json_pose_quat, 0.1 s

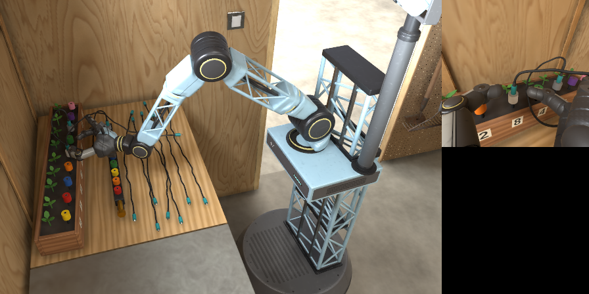R 908 -285 1048, 86 -49 -12, -49 -87 -1, 43, tips 0 -34 159, 30 126 155, 0 32 160, -30 124 157. Base. Camera 823 1014 2073, -28 -70 -66, -93 36 2
{"arm": {"position": [0.908, -0.285, 1.048], "rotation": [0.166, 0.723, -0.194, 0.642], "gripper": 0.043, "thumb": [0.000, -0.034, 0.159], "index": [0.030, 0.126, 0.155], "middle": [0.000, 0.032, 0.160], "ring": [-0.030, 0.124, 0.157]}, "base": [0.000, 0.000, 0.000]}

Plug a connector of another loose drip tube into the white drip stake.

{"arm": {"position": [0.889, -0.275, 1.083], "rotation": [0.150, 0.772, -0.207, 0.582], "gripper": 0.064, "thumb": [0.000, -0.046, 0.173], "index": [0.030, 0.131, 0.150], "middle": [0.000, 0.043, 0.173]}}
